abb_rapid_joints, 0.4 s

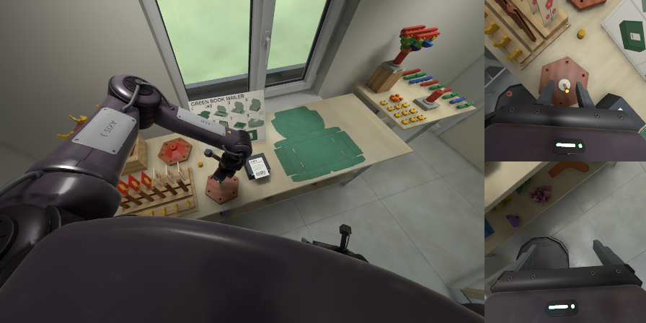R joints -60 5 10 133 -18 -52 18, 230 -260 139, 34 0 -94, 0 -100 0, 110. L joints 84 20 -124 95 -76 -21 62, 426 191 157, 12 39 -91, 95 -30 0, 42. Torso joints 834. Base. Camera 120 14 821, 51 11 -85, 22 -98 0
T_ROB_R: MoveAbsJ [-60.0,5.0,10.2,132.8,-18.0,-51.5,17.7], vmax, fine, tool0;
T_ROB_R: g_MoveTo 110.0;
T_ROB_L: MoveAbsJ [83.8,20.0,-123.8,94.6,-75.7,-21.2,61.7], vmax, fine, tool0;
T_ROB_L: g_MoveTo 41.9;
Set_torso [833.5];
Set_base [0.0,0.0,0.0];

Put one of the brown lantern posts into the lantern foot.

T_ROB_R: MoveAbsJ [-60.0,5.0,10.2,132.8,-17.9,-51.7,17.6], vmax, fine, tool0;
T_ROB_L: MoveAbsJ [95.9,28.3,-122.1,109.2,-79.7,-15.7,60.7], vmax, fine, tool0;
Set_base [-0.2,-0.1,0.0];
